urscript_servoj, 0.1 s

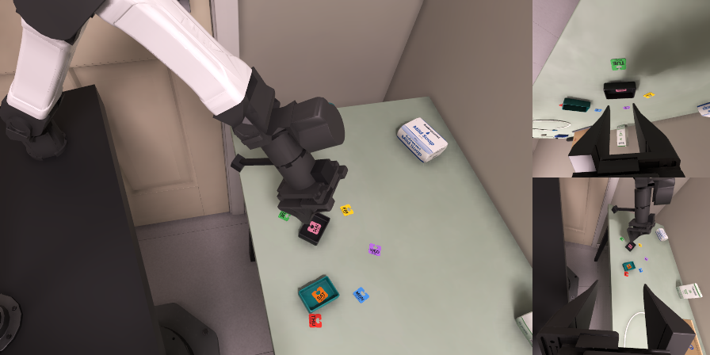R joints -28 -42 149 60 42 79, 241 -221 230, 48 58 -65, 87 -32 36, 75. L joints 33 34 103 6 81 -12, 462 20 57, 41 -45 -79, 74 67 0, 38. Camera 247 -247 663, 24 50 -83, 92 -38 3
servoj([-0.4901, -0.7375, 2.5925, 1.0546, 0.7367, 1.3804]) # right
rq_move(0) # right
servoj([0.5703, 0.6018, 1.7948, 0.1086, 1.4101, -0.2056]) # left
rq_move(126) # left

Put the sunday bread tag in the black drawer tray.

servoj([0.5445, 0.4124, 1.9272, 0.1438, 1.4450, -0.1627]) # left
rq_move(6) # left
